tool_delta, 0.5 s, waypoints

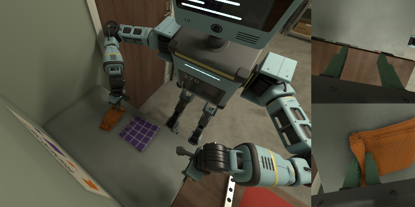R -225 799 543, -10 98 -19, -40 -22 -89, 9. L 147 649 155, -16 98 12, 58 -1 81, 53. Base. Camera 1617, 2 81 59, 100 -2 0

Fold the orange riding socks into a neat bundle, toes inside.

R498531441509501498495 L500500500
